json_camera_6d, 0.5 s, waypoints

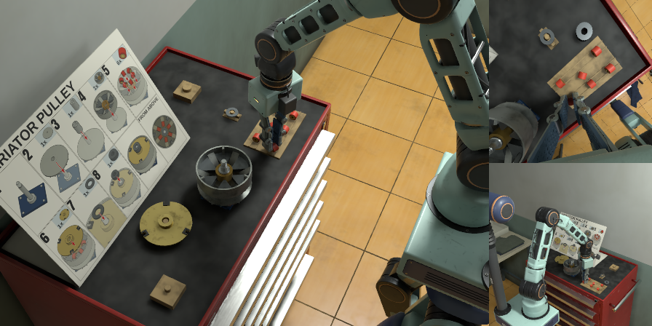R 61 -52 1380, -1 62 78, 81 -46 37, 13. Base. Camera 1085, 0 -62 -78
{"arm": {"position": [0.061, -0.052, 1.380], "rotation": [-0.591, -0.632, 0.501, 0.806, -0.459, 0.373], "gripper": 0.013}, "base": [0.000, 0.000, 0.000]}

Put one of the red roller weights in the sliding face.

{"arm": {"position": [0.055, -0.065, 1.353], "rotation": [-0.402, -0.719, 0.567, 0.915, -0.310, 0.256], "gripper": 0.007}, "base": [0.000, 0.000, 0.000]}
